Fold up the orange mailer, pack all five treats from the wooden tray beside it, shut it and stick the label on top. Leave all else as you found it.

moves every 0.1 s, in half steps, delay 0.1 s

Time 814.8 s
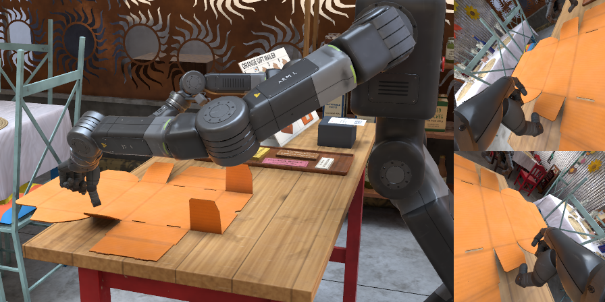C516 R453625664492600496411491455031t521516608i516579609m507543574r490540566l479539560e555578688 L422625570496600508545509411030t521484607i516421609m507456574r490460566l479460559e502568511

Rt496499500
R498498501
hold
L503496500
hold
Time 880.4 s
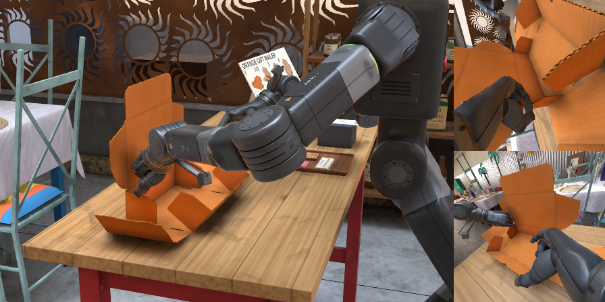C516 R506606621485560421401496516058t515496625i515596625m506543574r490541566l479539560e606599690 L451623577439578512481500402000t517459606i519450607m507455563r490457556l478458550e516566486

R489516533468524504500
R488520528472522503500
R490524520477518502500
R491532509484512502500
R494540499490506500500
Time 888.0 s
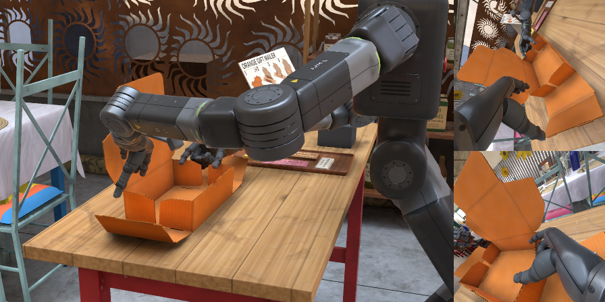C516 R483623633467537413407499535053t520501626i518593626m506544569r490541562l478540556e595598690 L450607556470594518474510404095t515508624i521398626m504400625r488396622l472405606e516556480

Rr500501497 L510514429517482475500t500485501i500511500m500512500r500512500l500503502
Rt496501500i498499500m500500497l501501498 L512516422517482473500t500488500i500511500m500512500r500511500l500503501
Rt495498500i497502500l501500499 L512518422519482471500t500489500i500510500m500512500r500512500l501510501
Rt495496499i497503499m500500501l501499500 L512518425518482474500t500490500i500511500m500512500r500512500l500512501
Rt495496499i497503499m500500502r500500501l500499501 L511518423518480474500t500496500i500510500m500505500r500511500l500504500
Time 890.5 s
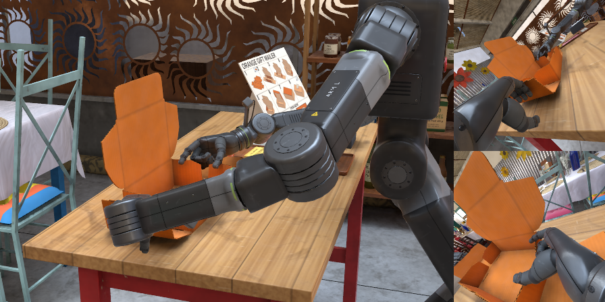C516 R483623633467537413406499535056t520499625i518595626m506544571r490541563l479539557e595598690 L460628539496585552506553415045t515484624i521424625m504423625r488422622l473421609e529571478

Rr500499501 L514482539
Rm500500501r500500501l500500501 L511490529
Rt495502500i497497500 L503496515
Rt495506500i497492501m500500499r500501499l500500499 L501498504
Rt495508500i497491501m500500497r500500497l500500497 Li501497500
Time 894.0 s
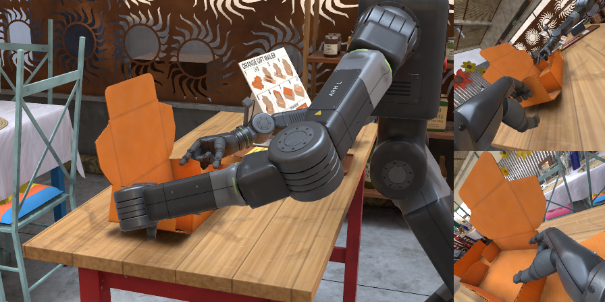C516 R483623632467537413406499535054t520499626i517593628m506544567r490542559l479540554e595598690 L462624545497585553504553415045t515483624i521424626m504423625r488422622l473421609e529570478

Rt495503500i498499500m500501500l500500499 L494470546500520500500e465498523
Rt496509501i499495501m500501498r500500498l500501498 L495476551509520499500i500496500
Rt496510501i499492501r500501498 L495482551520520498500
Ri499494500m500500497r500501498 L497490540523514498500i501496500
Rt495502500i498499500m500500498l500501499 L498496521i501496500
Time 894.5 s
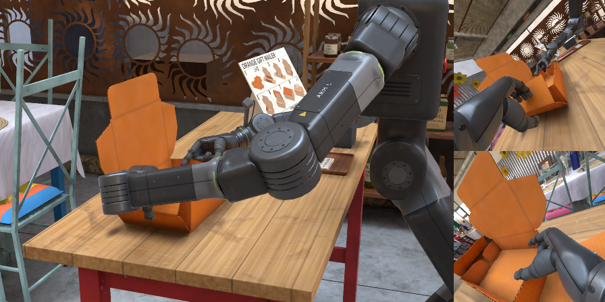C516 R483623633467537413406499535043t520507627i517585629m506545564r490543557l478541552e595598690 L461618556507579561491562422046t515483624i521423625m504423625r488422622l473421609e522574486

Rt495498499i498504499
Rt496494499i498508499 L502500503500500500500
Rt496493499i498506499 Li500499500
Rt496492499i499508498m500500502r500500501l501499501
Rm500499503r500499502l501499502 Li500500501
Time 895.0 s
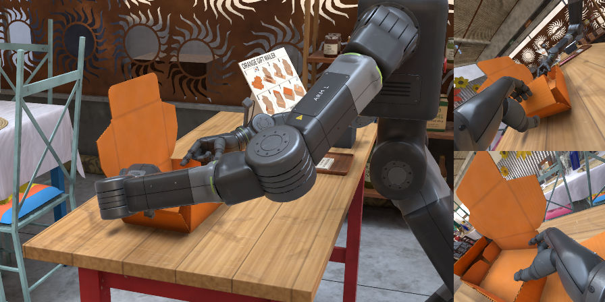C516 R483623633467537413406499535052t520501626i517590628m506545564r490543557l478542552e595598690 L462618557507577563491563423046t515483624i521421625m504423625r488422622l473421609e521575487

Rt495499499i498503499
Rt495504500i498499500m500500501r499500500 Li500501500
Rt495505500i498498500m500501498r499501498l500500499 Li500501500
Ri498500499
Rt495500500i499503499l500501498
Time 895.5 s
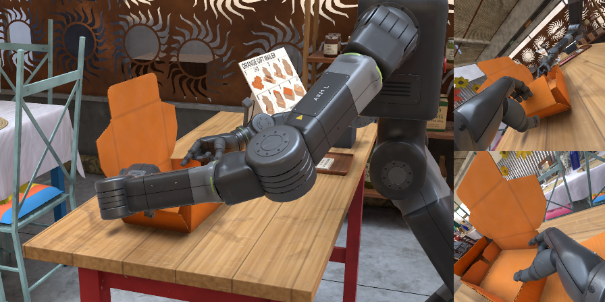C516 R483623633467537413406500535047t520504626i516587628m506545564r490543557l478541552e595598690 L462618557507577563491563423046t515483624i521423626m504423625r488422622l473421609e521575487

Rt495496500i499507499l500500499
Rt495498500i499505499m500499502r500499501l501500501 L499498506500502500500
R506510498t495511500i499493500r500499502l501499502 L495496524502510499500
R508512497t497526499i500477499 L492494543504516499500
Rt497529498i501474498m500501499r500501499l500500499 L492494557506520501500
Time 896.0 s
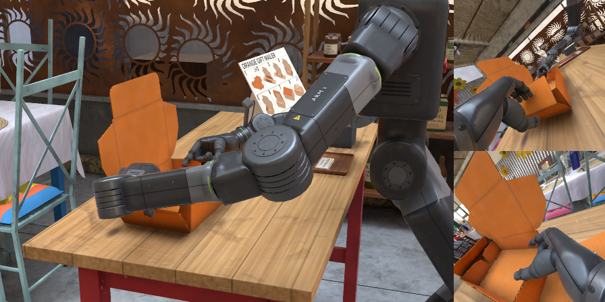C516 R483623632467537413406500535032t520513627i516576629m506544566r490542558l479541553e595598690 L461618560511576564487565425045t515483624i521424626m504423625r488422622l473421609e518576491

Ri501484497m500501498 L497498561507520500500
Rt495509497i500497497r500501498 L505508558508514497500
Rt497493500i499511499m500500498l500501499 L513516555506506498500i500500499
Rt498464500i497544499m500499508r500498506l501498505 L512522543497504502500
Rt498466500i496551497m500499510 L505524531486506505500t500499500e487494517
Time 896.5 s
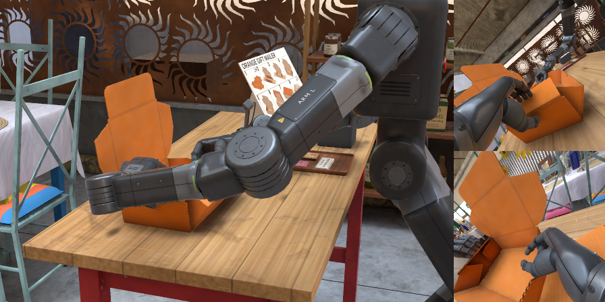C516 R483624632467537413406499535020t516521626i518567627m507545566r490542558l478541552e596598690 L462619574518573566480568430048t515484624i521422625m504420625r488422622l473421609e514580502

Rt499471497i496550491m500499509 L498522521473510507500m500501500r500502500l500502500
Rt500482497i497534489m499500507r500500502l500500502 L492522516465512510500t500493499i500505500m500504499r500505500l500504500
Rt500487497m499500506r500500502l500500502 L488522511462510513500t500493499
Rt500499499i493513493r500500502 L487524509461508511500i499507500m499507500r500501500
Rt500505501i492506496m500500503r500500502l500500502 L489530508470504507500t500496500i499508500l500497500
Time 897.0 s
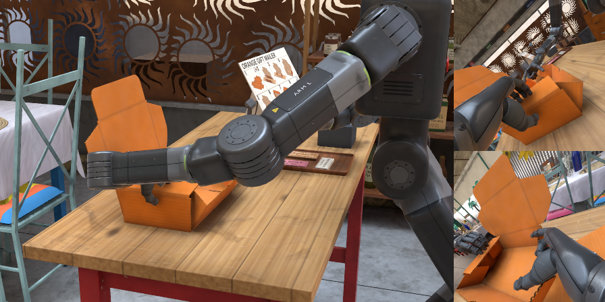C516 R485623631467538413406497534073t515490623i522612621m506544579r490541564l479539558e595598690 L462620576517587547467549419046t515477623i522418625m505416625r488424622l473424609e508574505

Rt500506502i490502498m500500501r500500502 L492534506481500504500t500497500
Rt500504501i490498499m500499499 L493528500t500496499i499510499m500509499
Ri489494501m500501499 Lt501500500i499509499m500508499
Ri488493502m500500498 Lt501500500
Ri488492502m500500498 Lt500499500i499510499m500509499
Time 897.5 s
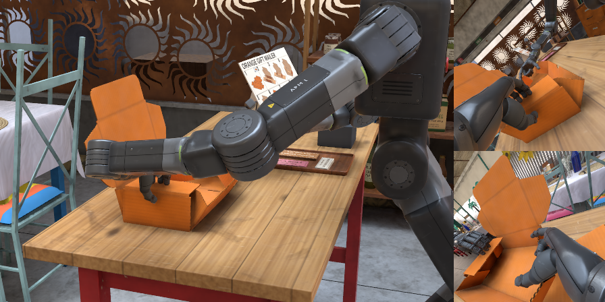C516 R484623632466537414406497535065t515497624i520609622m506544578r490541566l478539559e595598690 L461621578516589543466545418043t516475623i522418625m504415625r488423622l473421609e507573506

R500502503i488489502 L498522497t500497500
R501482502i489489501m500499498 L498518497493498500500t500496499i499511499
R503464500500502493500i489491500 L499514498t500501500i499509500m500508500l500504500
R504454499505502494500i493494500m500500498 L500508500496498501500t500502500i499508500
R505456496514504492500i500498500 L500506500
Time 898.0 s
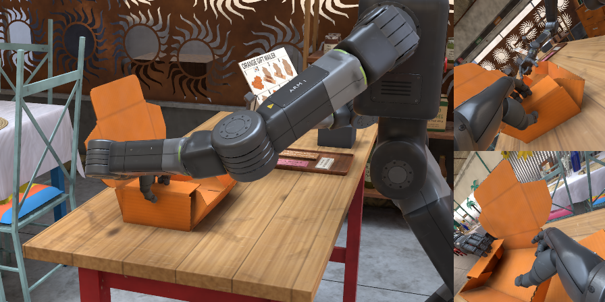C516 R484617632467540414406499535058t515497624i511596625m506543575r490541566l478539559e597599689 L461621578516589542466546418042t516476623i522420625m504417625r488424622l473424609e507573505

R505464494526504488500i503501500 Lr499501500
R508474494535506487500 L499508498496500501500
R506476495539508489500i503502501 Lr500501500l500501500
R506478495541508488500 Lr500501500
R508478494539508486500
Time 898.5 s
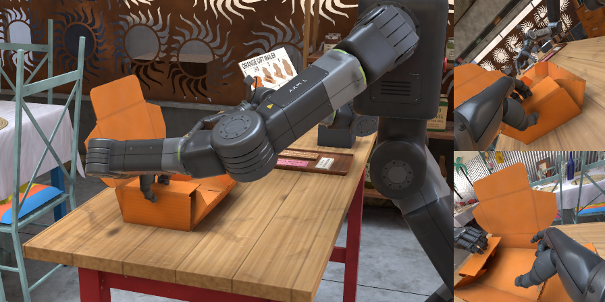C516 R486611632468565431408497540059t515497624i514598625m506543575r490541566l478539559e595603682 L462620578517589542466545418042t516477623i521421625m504418626r487425622l472426609e507573505

R508480494539506486500 Lr500501500
R510482493539506486500 Lt500501500
R507480493541506488500
R509480491541506488500 L499510496i500504500r500501500
R509480491539506486500 Lt500501501r500497500l500495500
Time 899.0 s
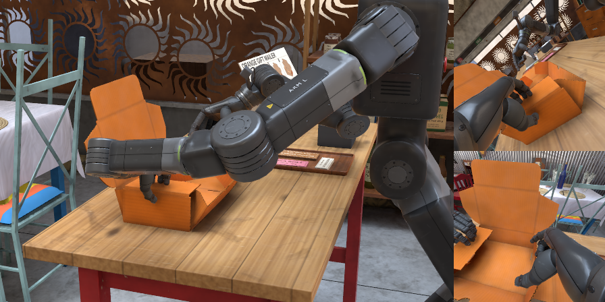C516 R488607631473587458410493544059t515497624i515597626m506543575r490541566l478539559e584602678 L462620578517589542466545418043t516478623i521421625m504418626r487426622l472426609e507573505

R509482491539506486500
R507482493539506486500e433482482
R507482493541506485500e431478481 Lt500505500i499503500
R507482493541506485500e434476477 Lm499507499
R509484491539506486500 Li499504500m499508499
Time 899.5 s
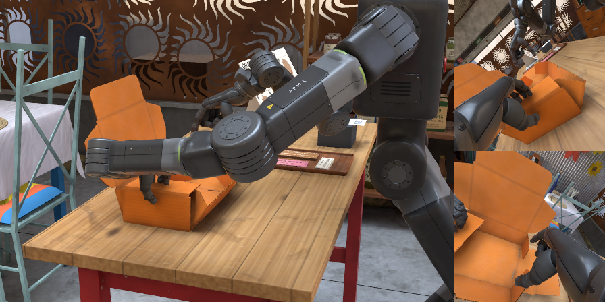C516 R491603630483598491412488546059t515497624i515597626m506543575r490541566l478539559e568598673 L461620578517589542466546418048t515482624i521421626m504418626r487423622l472421609e507573505

R507488493532506489500 Lm500509499
R503492498518504494500 Li500505499m500510499
R500496500 Lm500511498
Li500506499m500512498
Lm500512498
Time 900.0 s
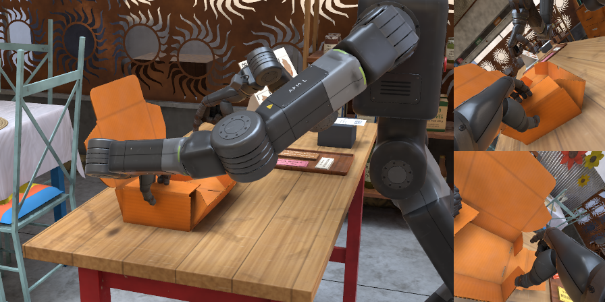C516 R492602630487599507413486546059t515497624i515597626m506543575r490541566l478539559e562596670 L462620578517589543465546418048t515483624i521422625m504419625r487423622l472421609e507573505

Lm500512498
R500500500t500496500i501505498m500501505r500500501 Lm500513498
Rt499485496i503515493m499512523r500501514l501499506 Li499505500m500513498
Rt498476490i504523488m498546539r497524541l499506528 Lm500514498
Rt501475486i505527484m498577529r494564545l495540545
Rt499481486i504518488m499573508r495580524l490579522 Lm500514498
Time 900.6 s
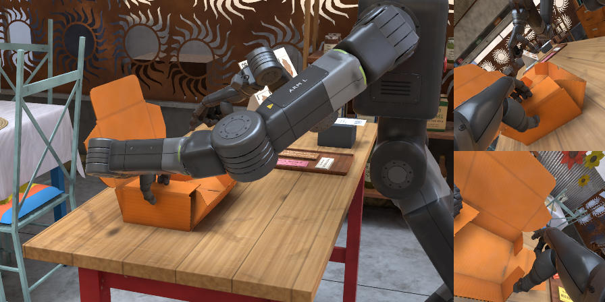C516 R492602630487599506413486546096t514478618i518616617m505570610r488550597l480540579e562596670 L462620579517589543465546418046t515483624i521423625m504421626r487423622l472421609e507573505

Rt500490491i502510493r500562500l490575497 Lm501514497
Rt500496495m500516493r503532489l495545480 Li500504500m501515497
Ri500501499r503513493l501514488
R502504499r501506496l502506493 L498512494496498501500
R509524496502496506500
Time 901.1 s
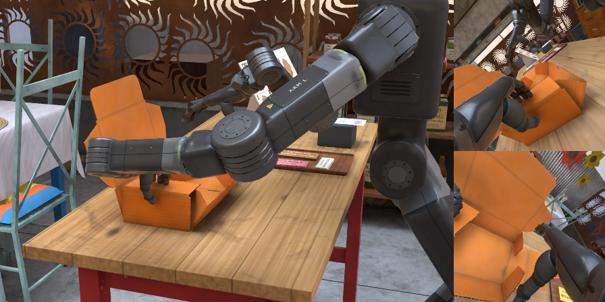C516 R492602630487599506413486546096t515464606i521630607m504630608r488629606l469623586e562596670 L462620579517589543465546418046t515483624i521424626m504422626r487423622l472421609e507573505

R516548491507492512500 Lm500515496
R520562490509490516500 Li500503499
R520562490506492515500 Lm500515496
R516560491505494514500e543514518 Li500502500
R509556496504496512500
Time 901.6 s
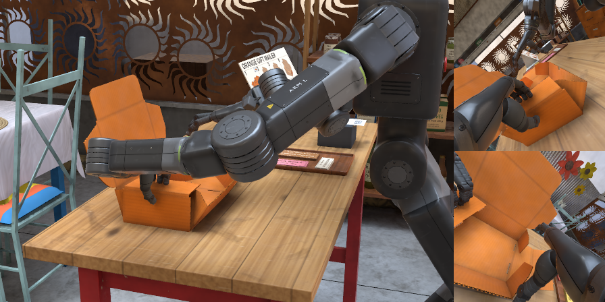C516 R495614628477597510412475540096t515464606i521630607m504631608r487630605l469625584e574601674 L462620579517589543465546418044t515484624i521425625m504423625r487423622l472421609e507573505

R503554498504498509500 Li500501500
R499548498503500508500 Li500501500
R491532501
R483510507500500500500 Li500501500m500513498
R477498509498500494500 Li500500499
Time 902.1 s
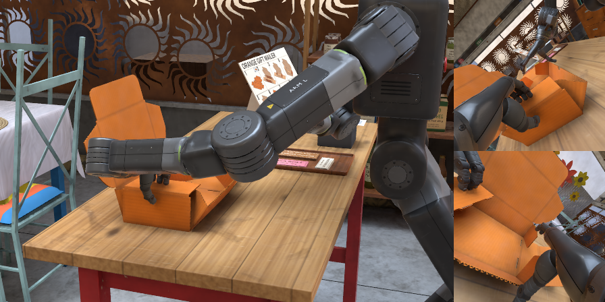C516 R495625628470595513413468538096t515463606i521630607m504631608r487630605l469625584e578602674 L462620579516589543466546418044t515484624i521425625m504425624r487423622l472421609e507573505

R477492509496500491500 Li500499500
R477490509495500489500 Li500498500m501510499
R477490509495500489500 Lm501509499
R477494509495500489500 Lm501508499
R480498507495500489500t501501500
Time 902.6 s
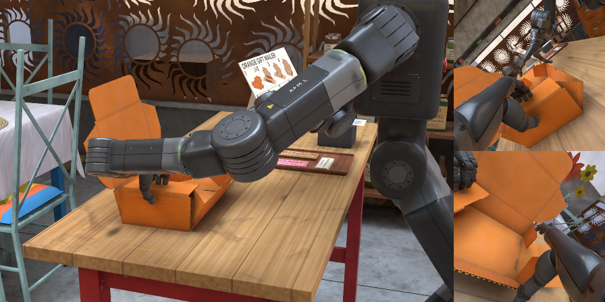C516 R490623629478597509411476539096t515463606i521630607m504631608r487630605l469625584e573600674 L461620578516589543466546418044t515484624i521424625m504426625r487423622l472421609e507573505

R488498507 Lm500507499
Lm500506499
R498500501500500500500 Lm500506500
Rt500502502 Lm500505500
hold
R498502501499500498500 Lm501505500
R497504502498500494500t500502502e491494504 Lm501504500
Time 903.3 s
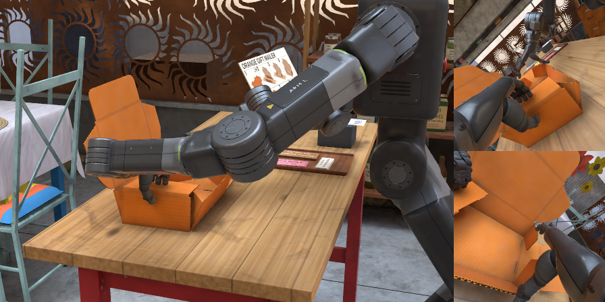C516 R488623630483598507410481539096t515463605i521630607m504631608r487630605l469625584e571600674 L461620578516589543466546418044t515484624i521424625m504425625r487423622l472421609e508573505

R494506502499498491500 L502512499
R492508503499498491500t500502502 L503508500m500503501
R494506502497498492500 L503504500497500500500m500503501
L504502502498500501500
L504502502m500502501
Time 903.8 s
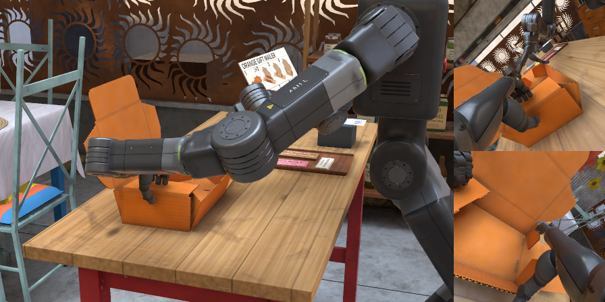C516 R487624630489599505408488538096t515464606i521630607m504631607r487630605l469625584e569598674 L461620578516589543466546418044t515484624i521424625m504426625r487423622l472421609e508573505

R500504503 Lm500500501
Rm501499501
Lm501498501
Lm501497500
Rt500501501i500497503m500496504r500497503l501497504
Ri500492507m500491508r500495504l502495505 L501500502m500497500
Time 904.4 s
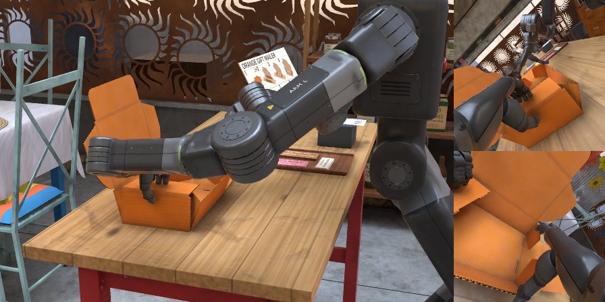C516 R487624630489599505408488538096t515464606i521630607m504631608r487630605l469625584e569598674 L461620578516589543466546418044t515484624i521424625m505425625r487423622l472421609e508573504

Rt500504503i500498501m500498501r500495504l501496504 L501498502m500498501
R500504503500500497500t500505504
R500502503499500496500t500507506i500500499m500497501r500496503l501499502
R500500503499500496500 L500498500500500500500
R501500502
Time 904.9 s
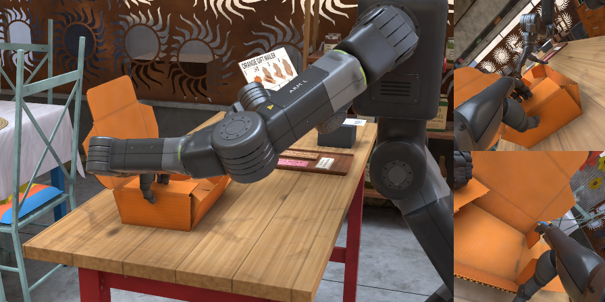C516 R487624630490599505408488538096t514466609i521626610m504629609r488624610l471620589e568598674 L461620578516589543466545418046t515484624i521424625m505422626r487423622l472421609e508573504

Rt501505503i500499501 Lm499500500
Rm500497502r500500501l500499501 L501500502
Lm499501500
hold
R501500502500500503500t501503502r500499500 L501502502
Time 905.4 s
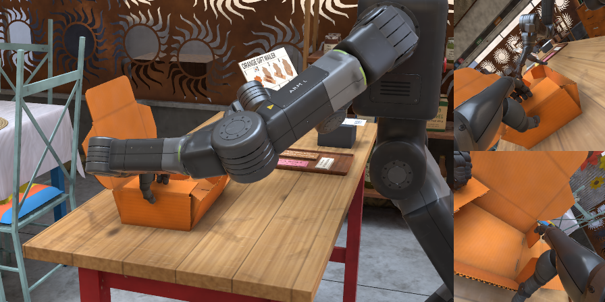C516 R487623630490599505408489538096t514469611i521624611m503629610r488622612l471618591e568598674 L461619578516589543466546418046t515484624i521424625m504422626r487423622l472421609e508573504

R501498502500500507500 L501508502
R500496503501500509500i500499501m500498501 L502510503m500502499
R495494504502502506500
R489496505t501503502l500499501
R485496506500500503500m500499500r500500501 L501508502m501503500
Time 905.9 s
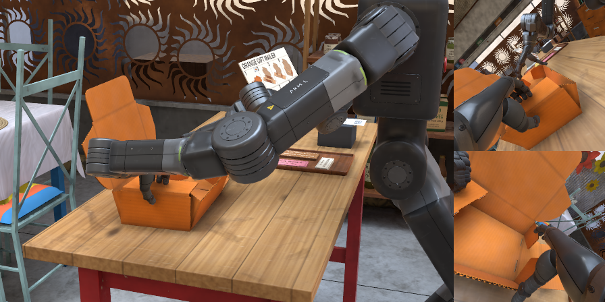C516 R486622631486599506409485539096t514470611i521623612m504626612r488622612l471618591e569598674 L461620578516589543466546418046t515484624i521423625m503422625r487423622l472421609e508573505

R482498506 Lm501503500
R485498506500500500500r500499501 Lm501504500
R485500506 Lt499499500
R483500507
R485500506500500500500
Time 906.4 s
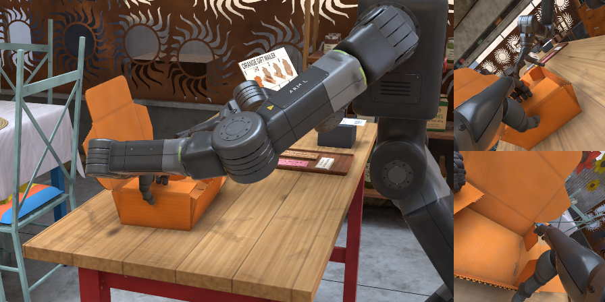C516 R482622632486599506409485538096t514470612i521623612m504625612r488621613l471617592e567597674 L461620578516589544466546418046t515484624i521423625m504422625r487423622l472421609e508573505

Li500500501m501504501
hold
Lt499498500
hold
hold
Li500501499
hold
hold
Lt498497500m501504500
Li500499500
hold
hold
hold
Lm500505499
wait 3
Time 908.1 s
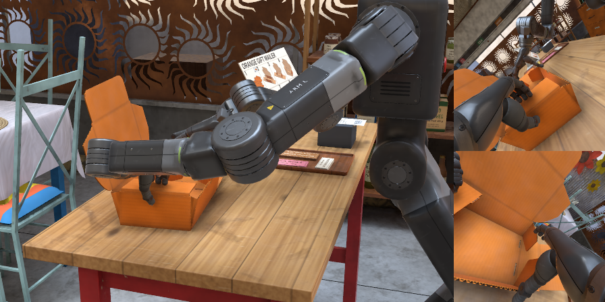C516 R481622632487599505409486538096t514470611i521623612m504625612r488621613l471617592e566597674 L461620578515589543466546418046t515484624i521423625m504423625r487423622l472421609e508573505

hold
Lt499497499
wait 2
R498504501499502496500 L504500502t499496500m501505500
R498508501499500491500 L504496502
R498506501499500491500
Rt501502502m500500501 Lt499496500
Lm501504499
Ri500499500m501499501
